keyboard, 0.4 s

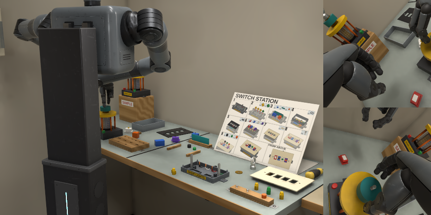R -305 398 1935, -1 100 0, 0 0 100, 64, tips 17 6 123, 27 87 124, 6 87 124, -13 40 66. L -408 363 2088, 1 100 0, -92 1 -40, 17, tips 16 -30 123, 25 -64 125, 6 -63 124, -13 -40 66. Base. Camera 581, 0 21 98, 100 1 0

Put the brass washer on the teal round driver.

R> d46 r13 s41 e6 l1
